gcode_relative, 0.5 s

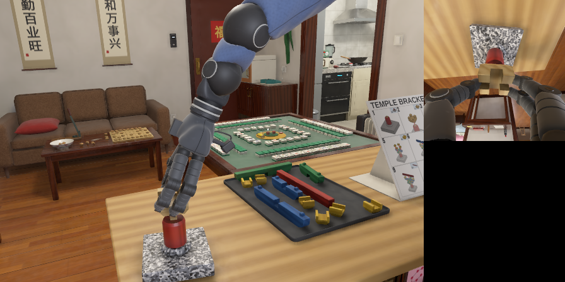R 575 523 151, 3 46 -89, -99 10 2, 52, tips 0 -37 176, 15 37 178, -15 37 177. Base. Camera -15 601 430, 92 -28 -27, -30 -95 -4

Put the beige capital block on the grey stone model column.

G91 G1 X0.7 Y0.6 Z-8.4 A-0.4 B-0.2 C0.0 S37.6
